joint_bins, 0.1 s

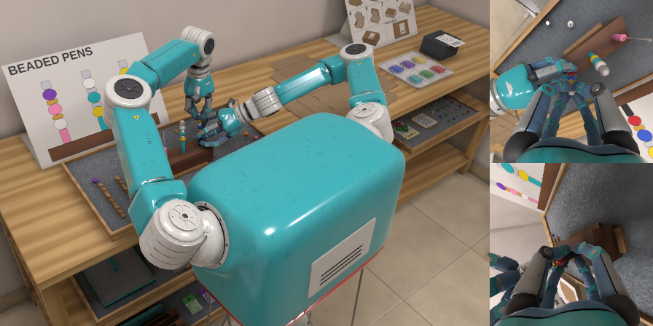R joints 76 67 -81 129 36 -29 -80, 459 -84 101, 48 69 -54, -80 9 -59, 13, tips 0 -11 124, 12 0 125, 0 16 124, -15 0 124. L joints 112 13 -77 62 -73 91 167, 461 -79 179, -1 -1 -100, -9 100 -1, 9, tips 0 12 124, 11 0 124, 0 -10 124, -11 0 124. Torso joints 336. Base. Camera -418 564 930, 56 -52 -65, -65 -76 6

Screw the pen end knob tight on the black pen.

128 128 128 128 128 128 128 0 128 131 126 124 128 126 128 122 126 131 128 126 128 128 128 128 128 128 128 0 128 127 127 127 128 127 128 128 128 128 128 128 128 128 128 128
